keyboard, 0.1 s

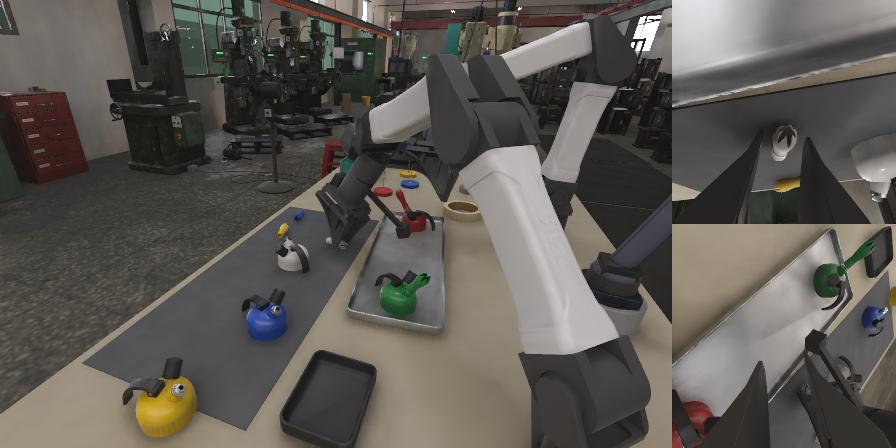R 218 233 644, -36 75 -55, -44 -66 -61, 33. L 16 345 648, -46 87 19, -64 -17 -75, 33. Camera 363, 0 43 90, 100 -1 0

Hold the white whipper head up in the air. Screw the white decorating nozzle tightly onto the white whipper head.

R> f1 L> d1 s3 k1
